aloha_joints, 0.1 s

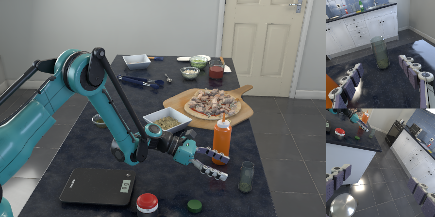R joints 20 -1 151 68 76 77, 400 -65 261, 52 77 -37, 85 -44 29, 116. L joints 54 62 154 68 63 100, 597 592 75, 93 -13 -34, -14 -99 0, 80. Torso joints 252. Camera 473 -328 763, -7 88 -46, 100 8 0
[0.938, 1.074, 2.691, 1.185, 1.107, 1.752, 0.69, 0.344, -0.026, 2.635, 1.181, 1.335, 1.347, 1.00, 0.252]

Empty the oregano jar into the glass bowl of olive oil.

[0.927, 1.084, 2.690, 1.183, 1.098, 1.757, 0.69, 0.344, -0.025, 2.635, 1.181, 1.335, 1.347, 1.00, 0.252]
